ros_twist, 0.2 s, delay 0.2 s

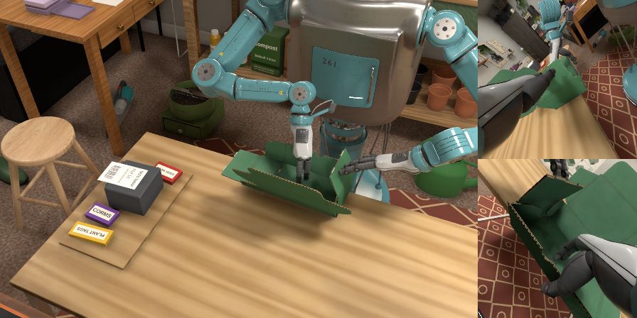R 405 -21 737, -12 3 -99, 96 25 -10, 60, tips 15 11 124, 21 78 125, 4 93 124. L 460 198 806, 2 -12 -99, -13 98 -12, 30, tips 55 -104 74, 27 -143 97, 4 -154 102. Base. Camera 1398 247 1728, -66 -32 -68, -42 91 -2

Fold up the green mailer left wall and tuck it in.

right_twist: {linear: {x: 0.013, y: 0.000, z: -0.006}, angular: {x: 0.00, y: 0.00, z: 0.00}}
right_gripper: {position: 0.030}
right_thumb: {thumb_x: 0.004, thumb_y: 0.024, thumb_z: -0.001}
right_index: {index_x: 0.000, index_y: -0.021, index_z: -0.004}
right_middle: {middle_x: -0.005, middle_y: -0.018, middle_z: -0.001}
left_twist: {linear: {x: 0.030, y: -0.016, z: 0.008}, angular: {x: 0.21, y: 0.03, z: -0.11}}
left_gripper: {position: 0.030}
left_thumb: {thumb_x: 0.000, thumb_y: 0.000, thumb_z: 0.000}
left_index: {index_x: 0.000, index_y: 0.000, index_z: 0.000}
left_middle: {middle_x: 0.000, middle_y: 0.000, middle_z: 0.000}
cmd_vel: {linear: {x: 0.000, y: 0.000}, angular: {z: 0.00}}
